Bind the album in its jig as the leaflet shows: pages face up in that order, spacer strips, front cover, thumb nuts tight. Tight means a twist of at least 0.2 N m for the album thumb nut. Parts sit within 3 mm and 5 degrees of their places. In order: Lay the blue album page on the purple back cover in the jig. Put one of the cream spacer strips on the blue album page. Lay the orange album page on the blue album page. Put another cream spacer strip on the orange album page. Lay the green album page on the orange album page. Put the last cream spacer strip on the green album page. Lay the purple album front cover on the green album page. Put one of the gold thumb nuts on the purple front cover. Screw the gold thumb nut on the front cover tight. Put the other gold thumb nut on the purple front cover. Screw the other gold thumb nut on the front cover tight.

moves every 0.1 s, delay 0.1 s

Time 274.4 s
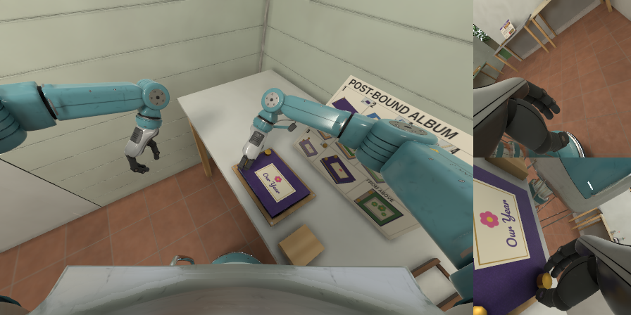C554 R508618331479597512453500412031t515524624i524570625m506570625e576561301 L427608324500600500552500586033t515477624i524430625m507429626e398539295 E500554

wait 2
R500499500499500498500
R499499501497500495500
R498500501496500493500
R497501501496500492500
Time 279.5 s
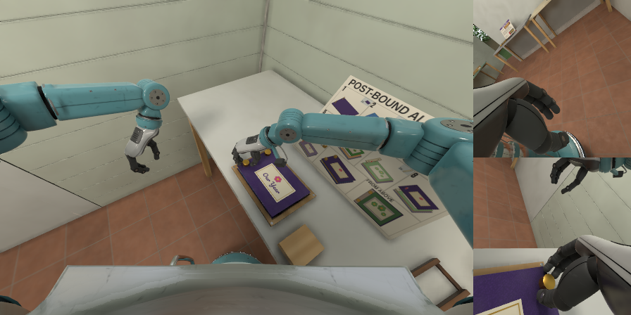C554 R508619330501600500402501518028t514525625i524568625m506568625e593556297 L427608324500600500552500586033t515477624i524430625m507429626e398539295 E500554

R500500500499455501500
R499499500499451500500
R499500500500449500500
R499500500500449500500
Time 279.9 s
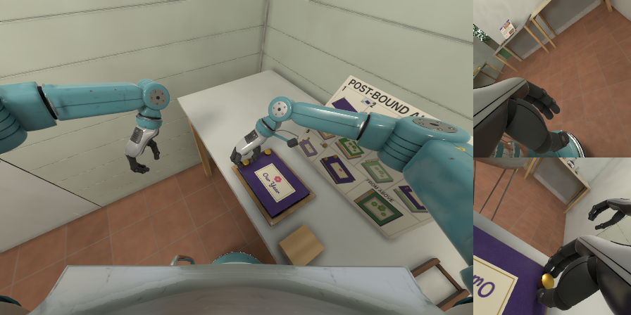C554 R507619330500600500412500453029t515525624i523569625m506569625e578559301 L427608324500600500552500586033t515477624i524430625m507429626e398539295 E500554

R500500499500463500500e461494510
R500499499500483499500
R501500500
hold
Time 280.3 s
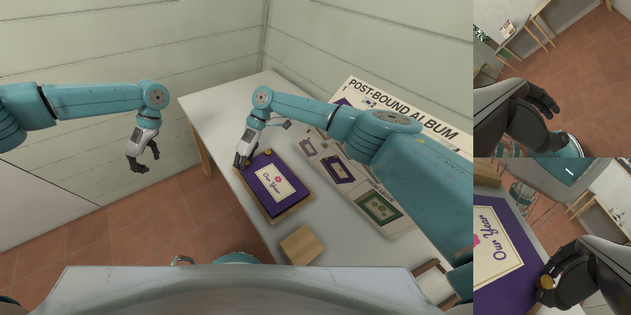C554 R507618330499600499439499421029t515525624i523569625m506569625e568557304 L427608323500600500552500586033t515477624i524430625m507429626e398539295 E500554

hold
hold
R501500501501502500500t500504500i500496500m500496500
R502500502501505500500t500505500i500495500m500495500
R502500502500510500500t500505500i500495500m500494500
